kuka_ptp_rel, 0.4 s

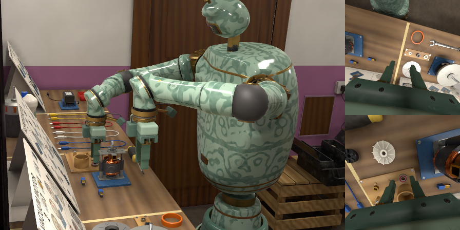R joints 81 27 -79 92 110 -113 101, 518 -113 40, 1 0 -100, 1 100 0, 39. L joints 119 53 -106 113 133 -103 90, 462 247 170, 0 1 -100, 0 100 1, 41. Torso joints 277. Base. Camera 829 1399 682, -35 -89 -30, -94 34 7

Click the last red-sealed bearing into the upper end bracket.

R: PTP_REL {A1 -1.38, A2 -0.45, A3 -0.07, A4 -0.87, A5 -1.93, A6 1.19, A7 -1.52}
